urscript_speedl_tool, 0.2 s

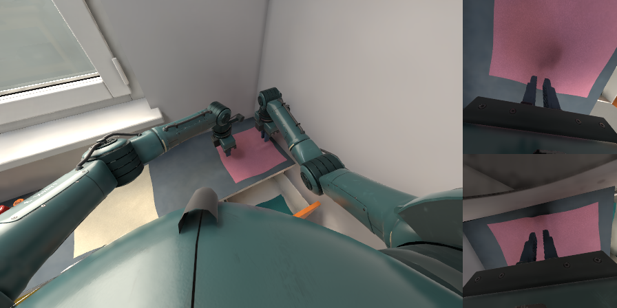R 150 533 510, 10 99 7, 45 2 -89, 14. L -19 535 430, 10 99 7, 46 2 -89, 14. Base. Head -8 52. Camera 1354, 0 79 61, 100 0 0

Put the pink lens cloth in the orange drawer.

speedl(in_tool([-0.042, -0.006, 0.025, -0.03, -0.36, -0.02]), a=5) # right
rq_move(140) # right
speedl(in_tool([0.024, -0.001, 0.034, -0.09, -0.36, -0.02]), a=5) # left
rq_move(141) # left
set_base([0.000, 0.000, 0.00])
set_head([0.00, 0.00])
